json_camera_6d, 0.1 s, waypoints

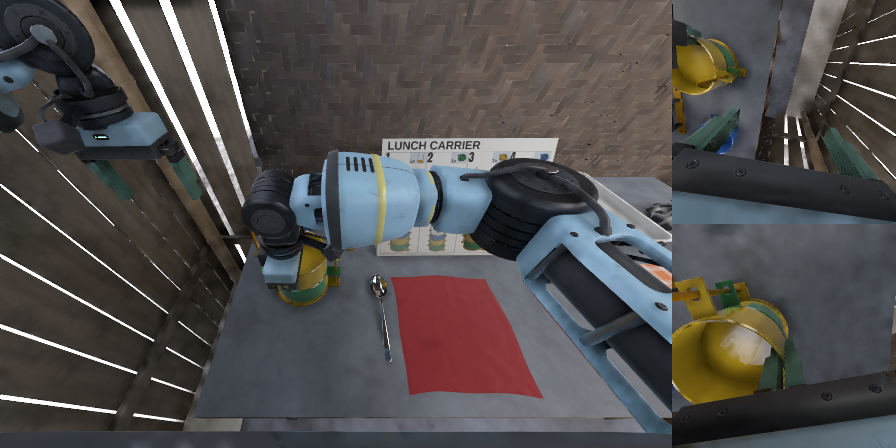R -84 118 454, 0 70 72, -3 72 -70, 5. L -301 -55 382, 1 69 72, -100 1 1, 110. Base. Head 0 46. Camera 1305, 0 -70 -72
{"right": {"position": [-0.084, 0.118, 0.454], "rotation": [1.000, 0.018, -0.020, -0.027, 0.716, -0.698], "gripper": 0.005}, "left": {"position": [-0.301, -0.055, 0.382], "rotation": [-0.002, 0.719, -0.695, -1.000, 0.007, 0.011], "gripper": 0.110}, "base": [0.000, 0.000, 0.000], "head": [0.001, 0.799]}

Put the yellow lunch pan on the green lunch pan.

{"right": {"position": [-0.084, 0.121, 0.456], "rotation": [0.999, 0.025, -0.026, -0.036, 0.720, -0.693], "gripper": 0.000}, "left": {"position": [-0.300, -0.055, 0.381], "rotation": [0.000, 0.717, -0.698, -1.000, 0.000, 0.000], "gripper": 0.110}, "base": [0.000, 0.001, -0.001], "head": [-0.003, 0.799]}
